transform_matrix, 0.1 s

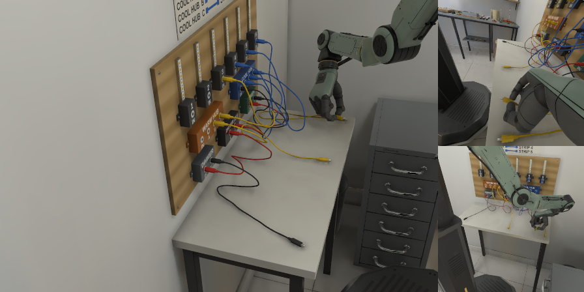R 437 -137 37, -41 -3 -91, 1 100 -4, 0, tips 23 44 128, 25 69 130, 8 54 75, -14 52 67. Base. Camera -223 1052 780, 61 -59 -53, -72 -69 -6
matrix: -0.913 0.009 -0.408 0.437 0.024 0.999 -0.031 -0.137 0.407 -0.038 -0.913 0.037; gripper: 0.000; thumb: 0.023 0.044 0.128; index: 0.025 0.069 0.130; middle: 0.008 0.054 0.075; ring: -0.014 0.052 0.067
base: 0.000 0.000 0.000

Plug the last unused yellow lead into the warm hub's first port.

matrix: -0.913 0.009 -0.407 0.437 0.024 0.999 -0.032 -0.137 0.407 -0.038 -0.913 0.061; thumb: 0.024 0.053 0.124; index: 0.026 0.060 0.125
